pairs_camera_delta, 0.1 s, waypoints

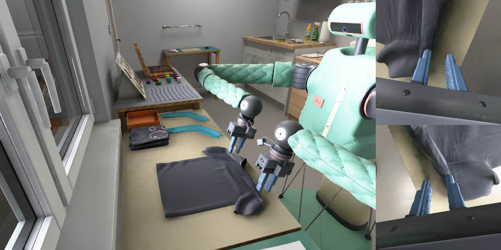R 205 110 995, -26 89 37, -94 -14 -32, 24. L 263 215 777, -25 90 37, 94 14 32, 24. Base. Camera 577, -4 -89 -45

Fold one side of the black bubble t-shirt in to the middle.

R: position x=+7 y=-2 z=+2 rotation rx=+0.4 ry=+1.1 rz=-2.2 grip=+1 | L: position x=+7 y=-2 z=+0 rotation rx=+0.7 ry=+0.9 rz=-1.9 | base forward=+0 left=+1 turn_left=+0.0
